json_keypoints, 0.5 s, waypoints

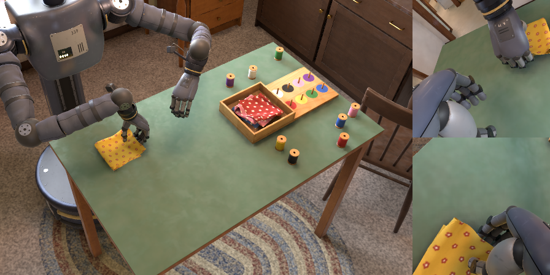R 449 38 32, -1 -40 -92, 1 92 -40, 24, tips 15 27 124, 21 66 126, 4 66 125, -13 67 121, -27 69 110. L 505 221 133, 0 0 -100, -46 89 0, 41, tips 15 -19 124, 21 -75 125, 4 -75 125, -13 -75 122, -27 -77 110. Base. Camera 1472 -431 1310, -51 41 -75, 59 81 4
{"right": {"points": [449.9, 85.6, 142.0, 448.5, 17.9, 40.6, 448.9, 58.2, 23.2], "thumb": [15.3, 27.5, 124.1], "index": [21.1, 66.5, 125.6], "middle": [3.8, 66.1, 124.9], "ring": [-12.7, 66.7, 121.2], "little": [-27.3, 69.1, 109.5]}, "left": {"points": [504.9, 221.4, 253.4, 490.6, 247.9, 133.3, 518.6, 194.0, 133.5], "thumb": [14.9, -19.0, 124.4], "index": [21.1, -74.8, 125.2], "middle": [3.7, -74.6, 124.8], "ring": [-12.7, -75.4, 122.0], "little": [-27.1, -77.5, 109.5]}, "base": [0.0, 0.0, 0.000]}

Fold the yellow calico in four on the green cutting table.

{"right": {"points": [449.5, 93.5, 172.4, 448.5, 44.8, 60.6, 448.9, 87.3, 50.6], "thumb": [15.2, 27.6, 124.1], "index": [21.1, 66.8, 125.3], "ring": [-12.9, 66.3, 121.7], "little": [-27.5, 68.7, 109.3]}, "left": {"points": [505.0, 221.3, 253.4, 490.7, 247.7, 133.3, 518.6, 194.1, 133.4], "thumb": [15.0, -18.4, 124.4], "index": [21.1, -74.3, 125.1], "middle": [3.7, -74.7, 124.8], "ring": [-12.7, -75.5, 121.9], "little": [-27.0, -77.7, 109.5]}, "base": [0.1, 0.0, 0.001]}
